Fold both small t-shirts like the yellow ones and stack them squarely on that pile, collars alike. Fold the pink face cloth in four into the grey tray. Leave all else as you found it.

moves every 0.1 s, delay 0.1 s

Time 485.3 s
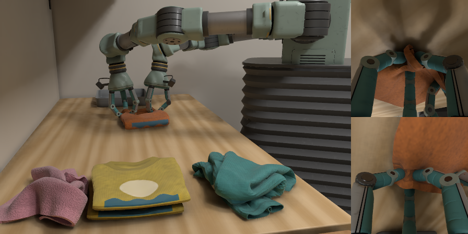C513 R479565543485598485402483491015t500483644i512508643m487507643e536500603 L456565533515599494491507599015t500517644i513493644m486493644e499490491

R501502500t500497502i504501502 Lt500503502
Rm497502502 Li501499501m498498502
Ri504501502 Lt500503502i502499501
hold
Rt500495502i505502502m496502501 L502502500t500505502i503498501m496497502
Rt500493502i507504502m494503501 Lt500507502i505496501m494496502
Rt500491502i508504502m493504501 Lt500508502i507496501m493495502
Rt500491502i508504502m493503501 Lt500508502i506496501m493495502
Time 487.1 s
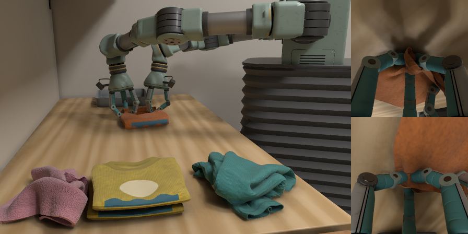C513 R479566543485598485402483491004t500489641i509505640m493504639e536500603 L456565533516599494491507599008t500512641i510495641m488494642e499490491

R501501500t500510495i484491490m513493492 L502501499t500489494i483509489m518510489
Rt500507497i488493494m509495495 Lt500492496i487507492m515507492
Rt500504499i493496497m505498498 L502502499t500494498i490505495m511505495
Rt500501501i497498500m501500501 Lt500496500i492503497m509504497
R501502500t500499501i499499501m499501502 Lt500498500i494502498m507503498
Rt500500501i498498500m501500501 Lt500495499i491504496m510505496
Rt500502500i497497499 Lt500488494i483509490m517509490
Rt500504499i494496498m505498498 Lt500485492i479511486m522511486
R502502500t500511494i485491491m514493491 Lt500478486i472516477m529516477
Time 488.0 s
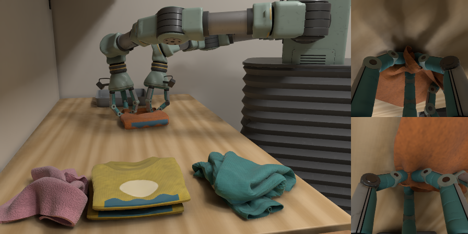C513 R479565543484598485402483491005t500489644i509506643m491504643e536500603 L456565533515599494491507599008t500512643i510495643m488494643e499490491

Rt500519488i476486482m523488482 Lt500477485i471516475m530517475
Rt500523485i472483476m527485477 Li471516475m530517475
Rt500523485m527485477
Ri472483476
Ri471482475
Rm527484476
hold
hold
hold
L501502499
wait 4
R501499500 L501498498500500501500
R502494500 L501494498
R502489499 L501489497
R503484499 L502484496500500501500
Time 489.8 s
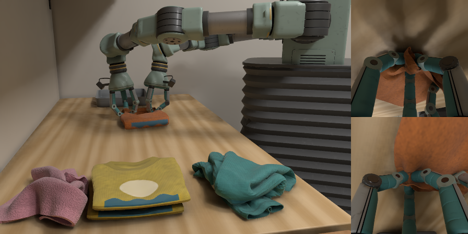C513 R479565543485598485402483491003t500491643i508506643m492504642e536500603 L456565533515599494491507599007t500511643i509495643m488494643e499490490

R503480498 L502479496
R504478498500500501500 L503477496500499502500
R504478498 L502478496
R504480499 L502480496
R503482499 L501482496501500501500
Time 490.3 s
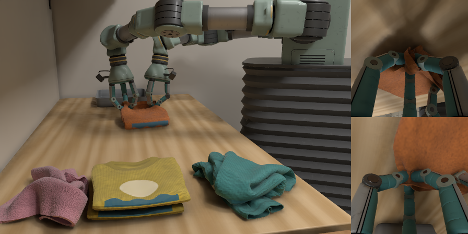C513 R480558542484598485402483491003t500491643i508506643m492504642e536495603 L456558532514599495490507599007t500511643i509495643m489495643e498484486

R503485499 L502485497
R503490500
R502494500t500523484
hold
L501498500
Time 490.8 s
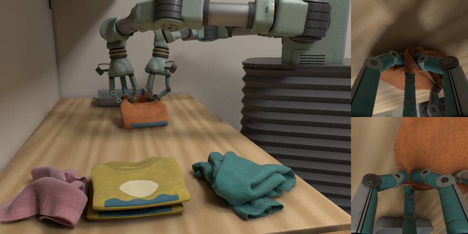C513 R480553541484598485402483491003t500491643i508506643m492504642e536491604 L457553531513599496490506599007t500511643i509495643m488495643e498481483

hold
hold
R502502500 L501503500
R502506500 L501507501
R503511500 L502512502
R503514499 L502515503
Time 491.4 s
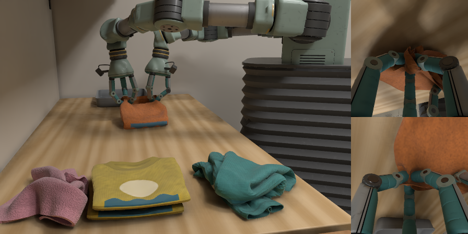C513 R480554541484598485402483491003t500491643i508506643m492504642e535491603 L457554531513599496490506599007t500511643i509495643m488495643e498481484

R503515499 L502516503
R503515498 L502516503
R502514499 L503515502
R502511499 L503512502
R502507500 L502507501
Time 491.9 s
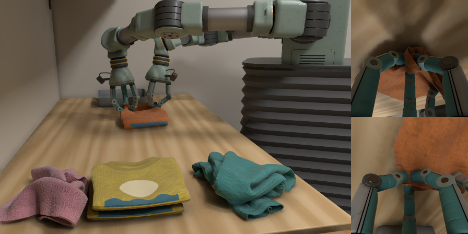C513 R481560540484598485402483491003t500491643i508506643m492504642e536496603 L457561532513599495490506599007t500511643i509495643m489495643e498486485

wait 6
R502498500t500522485i472483476m527485478
Rt500520487i474483478m525486480
Ri475484480m524486481
R502498500t500513493i482488488m517491489
R502497501t500499500i498498499m501500500
Rt500490503i508504503m491505504
R502497501500501500500t500488503i510505503m489507504
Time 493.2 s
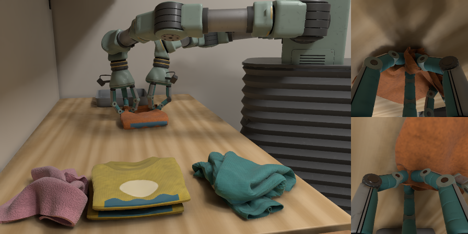C513 R481561540484598485402483491005t500489644i509506644m491504643e536497603 L457563532513599495490506599007t500511643i509495643m489494643e498487486

R502497500499503500500t500487503i513506503m487509504
R502496500499507500500t500494500i508503501m493505501
R502495501499511499500t500496500i505502500m496503500
R502493501499515498500t500497500i503502500m497501500
R502492502498517498500t500497500
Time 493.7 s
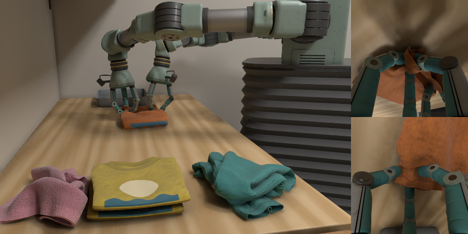C513 R481561540483598485402483498032t500476646i521512647m479512647e536496603 L457563532513599495490506599007t500511643i509495643m489494643e498487486

R502490502498518498500t500496500i503502500m497502500
R501489502498519498500
R501488502498519498500t500496500i504502500m496502500
R501487502498518498500
R501487502498516498500
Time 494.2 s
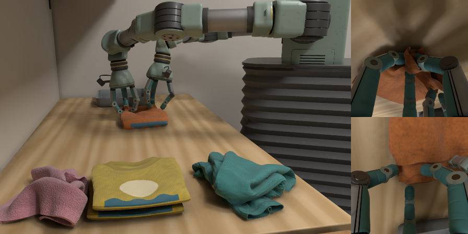C513 R481557541483598487404486524042t500471647i525514647m475515647e535491603 L457563532513599495490506599007t500511643i509495643m489494643e498487486

R502491502499511499500
R502495501
R502498501500502500500
hold
hold
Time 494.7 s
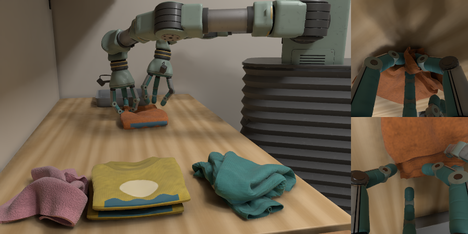C513 R481554541483598488408488538046t500469647i527515647m473515647e535488603 L457563532513599495490506599007t500511643i509495643m489494643e498487486

R501498500500501500500
R499499499499503499500
R498500498499506498500t500499500
R497502498498508498500
R498503497498509497500
R498504497498508497500
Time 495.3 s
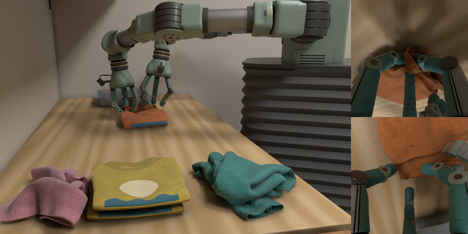C513 R480555541484598488411490544046t500468647i527515647m473515647e535488602 L457563532513599495490506599007t500511643i509495643m489494643e498487486

R498504498498507498500
R499505499499506498500
R499505500499505499500
R500506499499504499500
R500506499499503499500
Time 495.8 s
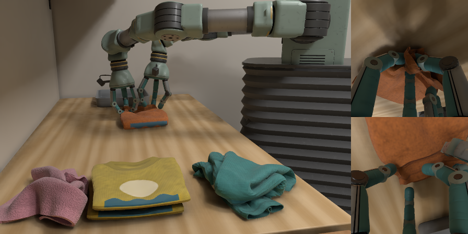C513 R479557540486598487415495553047t500468647i527515647m473515647e534490600 L457563532513599495490506599007t500511643i509495643m489494643e498487486

R501506499
R501506500
R501506500
R501506500
R501506500
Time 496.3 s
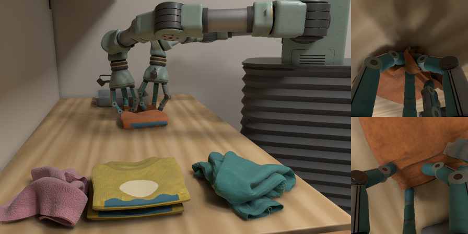C513 R479560540487598487417496555047t500468647i527515647m473515647e534492599 L457563532513599495490506599007t500511643i509495643m489494643e498487486

R501506500
R501506500
R501504500
hold
hold
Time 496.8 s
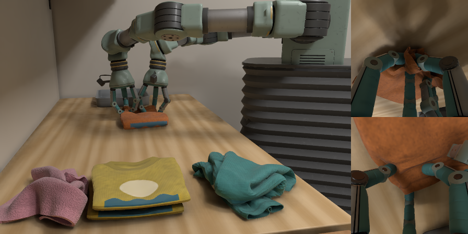C513 R479563539487598487417496555046t500468647i527515647m473515647e534494598 L457563532513599495490506599007t500511643i509495643m489494643e498487486

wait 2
R501500501
hold
R501501500
R501501500i500501500
hold
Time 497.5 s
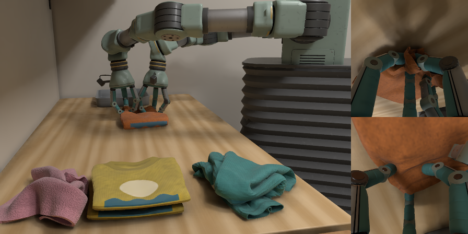C513 R479564539487598487417496555046t500468647i527515647m473515647e534494598 L457563532513599495490506599007t500511643i509495643m489494643e498487486

R501501500
Rt500503500i496498499m505498499
R501501500t500510497i487492495m514493495
R501501500t500517494i479487490m522488490
R501501501t500516494i481489491m519489491
Rt500507498i492495497m507495497
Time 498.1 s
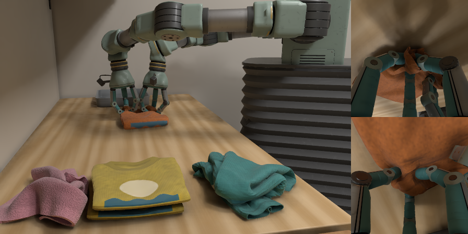C513 R478565539487598487417496555017t500480643i514508641m488507641e534495598 L457563532513599495490506599007t500511643i509495643m489494643e498487486

R502501500t500496503i503502504m495503505
Ri504503504m494503505
R501501500
R501502500t500498502
hold
Rm498501501
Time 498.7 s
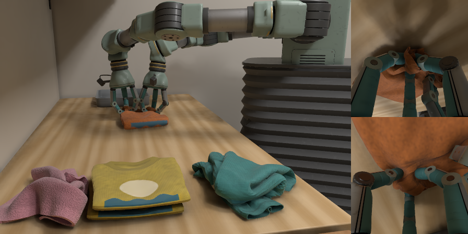C513 R478565539486598487417496555020t500481644i516509645m486508645e534495597 L457562532513599495490506599007t500511643i509495643m489494643e498487486

Ri501500501
Rt500497501i502501501m498502501
Rt500495502i503502502m496503502
Rt500493502i506503502m493504502
Rt500493502i506503501m492504502
Rt500492502i506503501m491505502
Rt500493502m491505502
Rt500499501i498499500m499500501
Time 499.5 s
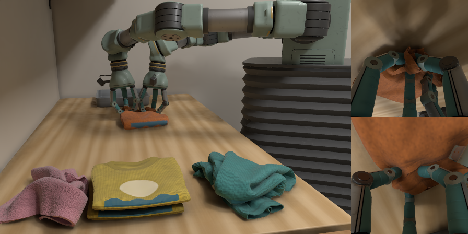C513 R478565539487598487417496555029t500477645i521512646m482510645e534495597 L457563532513599495490506599006t500511643i509495643m489494643e498487486

R502502500t500507498i488493495m509494497
Rt500515494i478488489m519489491
Rt500519491i475485485m523486486
R501501501t500520490i475486483m523487484
R502501501t500513494i480490488m517491489
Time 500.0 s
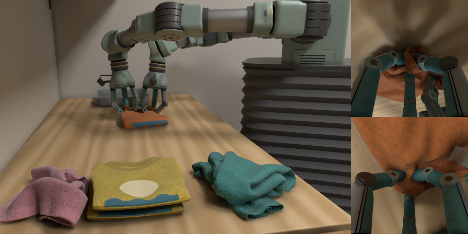C513 R478565539487598487417496555008t500486642i512506642m492504641e534496597 L457563532513599495490506599007t500511643i509495643m489495643e498487486

R502502501t500509497i485492492m513493493
Rt500505499i489494495m509495496
Rt500502500i493497497m505498498
R502503500t500500501i496498499m502499500
Rt500504499i492496496m506497497
R502503500t500504499
Rt500510495i484491490m515492490
Rt500519489i473485480m525486480
Rt500522486i470483475m528484476
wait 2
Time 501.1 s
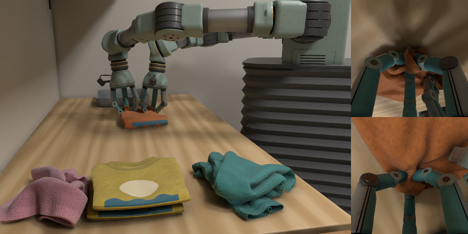C513 R478565539486598487417496555005t500489643i510506643m492505642e534496597 L457563532513599496490506599007t500511643i509495643m489495643e498487486

Rt500521486i471483475
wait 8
R503499500 L502495500
R503495500500500501500 L502491499
R503490499 L502487499
R504485499499500502500 L503484498
R504480499 L504481498
R504478499499500502500 L504479498499500500500
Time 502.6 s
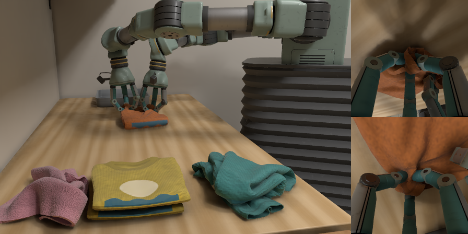C513 R478563538485598486417495555005t500489642i510506643m492505642e534494598 L457560532513599496490506599007t500511643i509495643m489495643e498485485

R504478498 L503480498
R504480498499500502500 L503482498
R503482499 L503484498
R503485499 L503486498
R502489500500500501500 L502490499
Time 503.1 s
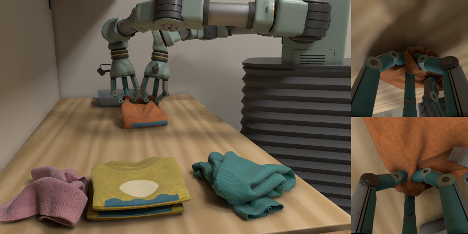C513 R479555538483597485417494555005t500489642i510506643m492505642e534489600 L458553531513599495490506599007t500511643i509495643m489495643e498480483

R502494500
hold
hold
hold
L502498500
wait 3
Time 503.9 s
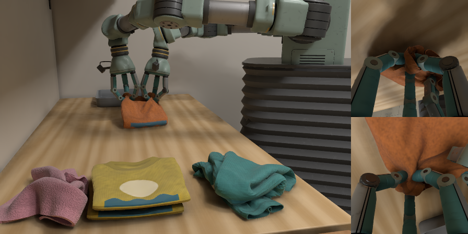C513 R479553537482597485417493555005t500489642i509506643m492505642e535487600 L458550531513599495490507599007t500511643i509495643m489495643e498479483

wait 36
R503493497 L503492497
R504486494500500501500 L505486493501500500500
R505480491 L506480490
R506477489500500502500t500517490i476486482m523487483 L507477488502500500500
R507475487t500511494i483490488m516490489 L507475487
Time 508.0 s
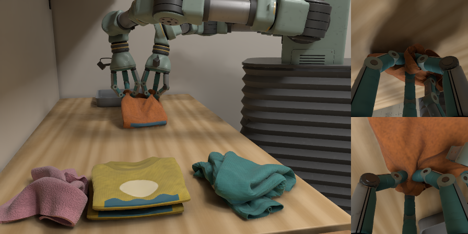C513 R480549535481597485417492555005t500489642i510506643m492505642e534485600 L459547528513599496490506599007t500511643i509495643m489495643e498476480

R507473485500500502500t500506497i488493493m511493494 L508473485502500501500
R508471483 L509471483
R509469482500500502500t500507497 L510469480502500501500
R511468479 L512468478502500500500
R512467476500501502500t500508496 L512468476502500500500
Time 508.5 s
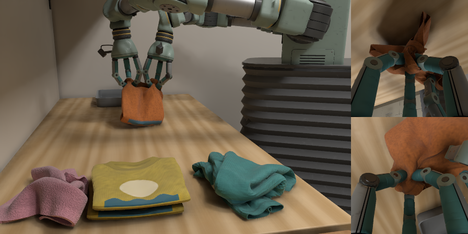C513 R482538528479597485417490555006t500488644i510505644m492504643e534477596 L462535521512599498490503599006t500511643i509495643m489495643e499469469

R512468474i487493492 L513468474502499501500
R513468473501500501500t500509496m512493493 L513468473
R512468475501500501500 L512468474501500502500
R511469477 L511469477501500501500
R509470482500500502500i486493492 L509470482502499501500
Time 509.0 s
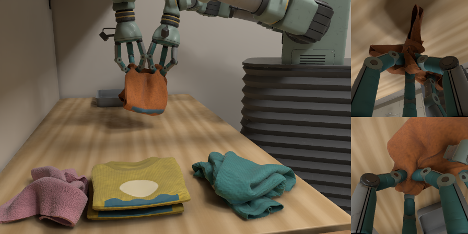C513 R487524517477596487418488556006t500488644i510505644m492505643e535466587 L466523510511599501490500599006t500511643i509495643m489495643e503461455

R508471486500499502500 L508471486502498501500
R506471489500498502500 L507472489
R506473491500498501500 L506473491501498501500
R505475493500498501500i486492492 L505475493501498501500
R504478495500498501500 L504477494
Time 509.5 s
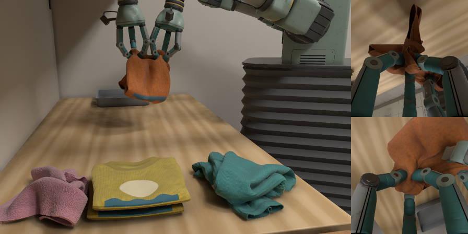C513 R489513511475596486417486554006t500488644i510505644m492505643e537458582 L469511504509600504487497599006t500511643i509495643m489495643e507455448

R503484497m513493492 L503484496501499501500
hold
Rt500510495
L503498500500500500500
R503499500
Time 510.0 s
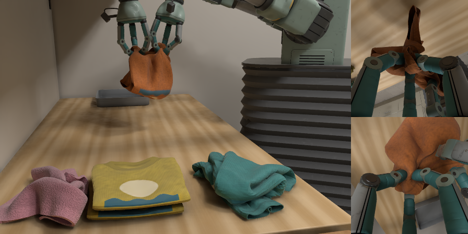C513 R489508510475596486416486553006t500488644i510505644m492505644e538454580 L470510503510599503487498599006t500511643i509495643m489495643e509454446

hold
hold
hold
hold
hold
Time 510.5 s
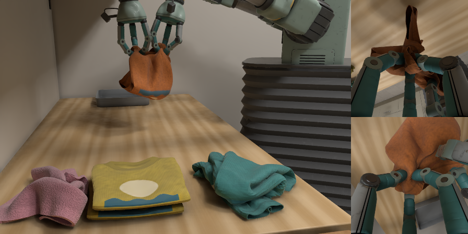C513 R489509510475596486416486553006t500488644i510505644m492505644e538455580 L470510503511599503487498599006t500511643i509495643m489495643e508454446

hold
hold
hold
hold
hold
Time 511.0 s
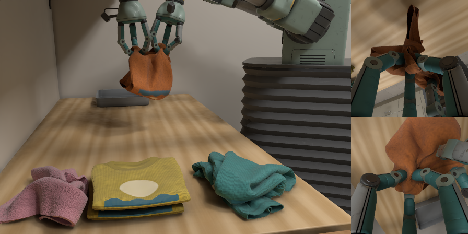C513 R489509510475596486416486553006t500488644i510505644m492505644e538455580 L470510503510599503487498599006t500511643i509495643m489495643e508454446

hold
hold
hold
hold
hold
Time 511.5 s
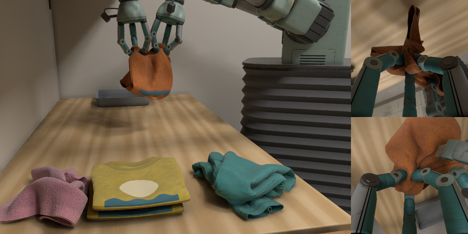C513 R489509510475596486416486553006t500488644i510505644m492505644e538455580 L470510503510599503487498599006t500511643i509495643m489495643e508454446

hold
hold
hold
R500504504501497500500 L501502502500497501500
R499510507502495501500 L500507503501494501500
R498515511502493501500 L500512503501492501500
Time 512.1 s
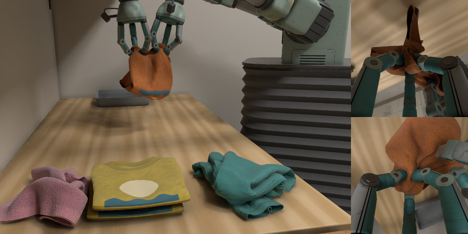C513 R489509510475596486416485553006t500488644i510505644m492505644e538455581 L470510503510599503487498599006t500511643i509495643m489495643e508454446

R497517511502492501500 L500514503502491501500
R496517511503491501500 L499514503502491501500
R496516511503491501500i486492491 L499513504502490501500
R496513512504490501500 L499512504502489501500
R495510513503489501500 L500509504502489501500
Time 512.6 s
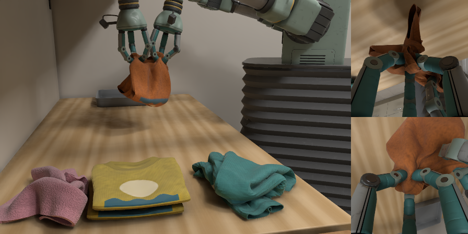C513 R487516514475596487411483542006t500488644i510505644m492505644e536461584 L469516504508599507474496597006t500511643i510496643m489494643e507458444

R494506514503488501500 L499506505502488501500
R492503515502487501500 L499504505501487501500
R491501516502487501500 L498501507501486501500
R491500516501486501500 L498500507501485501500
R490500516501485501500 L498500507502484501500
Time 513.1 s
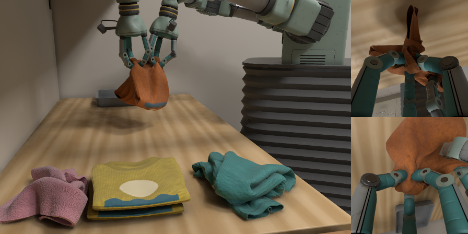C513 R484520520476596487405480525006t500488644i510505644m491504644e535466588 L468519506506599510457493590006t500511643i510496643m489494643e507462443

R489499516501484501500 L498500507502484501500
R488500516502484501500 L497499507502483501500
R487499516502484501500 L497499508501483501500
R487500516502484501500 L497499508501483501500
R487499515501483501500 L498500508501483501500
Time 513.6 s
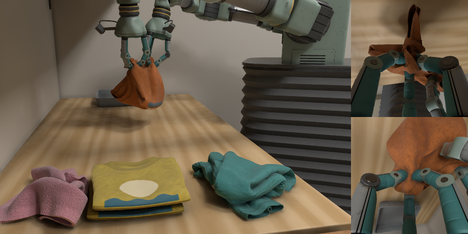C513 R479520526479596484402479502006t500488644i510505644m491504644e534471592 L466520509502599514437490577006t500511643i510496643m489494643e506463444

R488500513501483501500 L499500508502483501500
R489500512501484501500 L500500507502483501500
R489501510502484501500 L500500506502483501500
R490501510502485501500 L501501505502484501500
R490502509502485501500 L501501506502485500500
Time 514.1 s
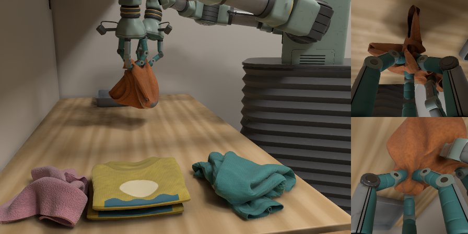C513 R473521532482596481405478479006t500488644i510505644m491504644e534475592 L465520512497599516420488559006t500511643i510497643m490494643e506465444

R491502509501486501500 L501502506501486500500
R491502507501487501500 L501502505501487500500
R492502506501488500500 L501503504501487501500
R493502505502489500500 L501502504501488501500
R494502505502490500500 L501502503501489500500
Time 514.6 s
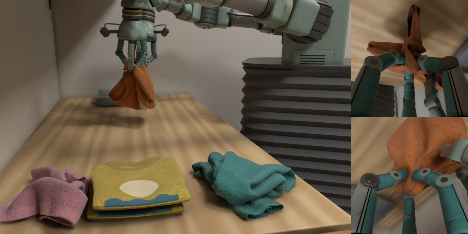C513 R469522535486597479411478459006t500488644i509505644m491504644e533478589 L465522515493598517410487541006t500511643i510497643m490493643e505466444

R494502505501490501500 L501502504501490500500
R495502505501491501500 L502502504501490500500
R495502505501491501500 L502502504501491501500
R496501503501492500500 L502501503501492501500
R498501502 L502501501501494500500
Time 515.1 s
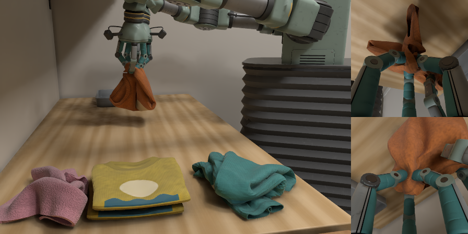C513 R466524537489597479418479446006t500488644i509505644m491504644e532479585 L464523516490598517405486527006t500511643i511497643m491493643e505468444

hold
R502499501500499501500 L501499500500499500500
L501498501
hold
R502498501500500500500
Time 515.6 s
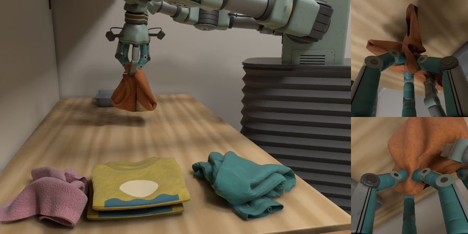C513 R464524537489597479421479442006t500488644i509505644m491504644e532479583 L464524516489598518403485522006t500511643i511498643m491493643e505468444

hold
hold
hold
hold
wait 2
R506503501 L505502500
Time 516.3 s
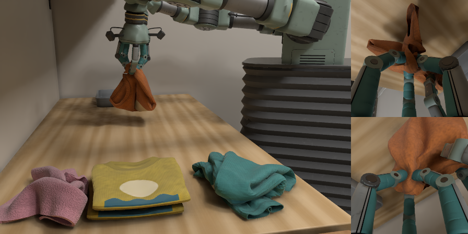C513 R464524537490597479421479442006t500488644i509505644m491504644e532479582 L464524516489598518404485522006t500511643i511497643m491493643e505468444

R509507502500500501500 L508506500500500501500
R512511502499500502500 L511510500
R513511502 L513511501499500502500
R514511501499500502500 L514512501
R515512501 L515514501499499502500
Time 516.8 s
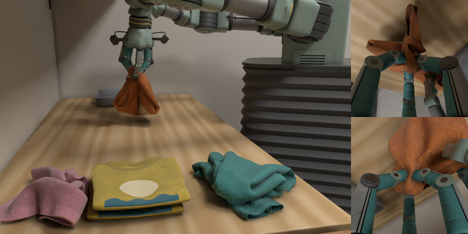C513 R468528537488597479421478442006t500488644i509505644m491504644e532482588 L467527516488598517404484522006t500511643i511498643m491493643e505470442

R516514501499501502500 L516515500499499502500
R518515501499500502500 L516515500
R520516501499500503500 L518515500499500502500
R521516501 L520516501500500502500
R522517501500500503500 L522517501500500503500
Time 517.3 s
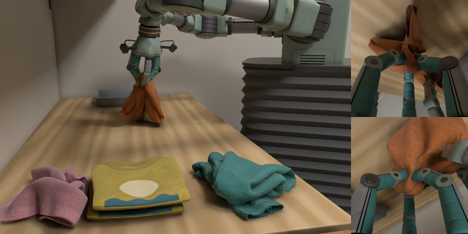C513 R474535537485596478422474443006t500488644i509505644m491504644e534488597 L474534516485598516404482521006t500511643i511498643m491493643e505473440

R523517501499501502500 L523518501500500503500
R525518501499501503500 L525518501499500503500
R526518501 L526518501499500503500
R526519502500500503500 L526518501499500503500
R526518501500500503500 L526518501499499503500
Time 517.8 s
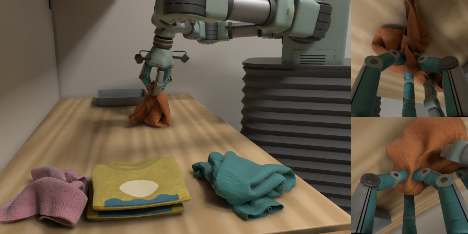C513 R484543537481595477422471444006t500488644i509505644m491504644e536494606 L483542516481597516405477521006t500511643i511498643m491493643e505477438

R526518501 L526518501
R525517501499500502500m514493492 L525518501500500502500e498508503
R524517501 L524517501
R523517501499500501500e507518511 L523516501500500502500
R522515501500500501500e506518509 L522516500
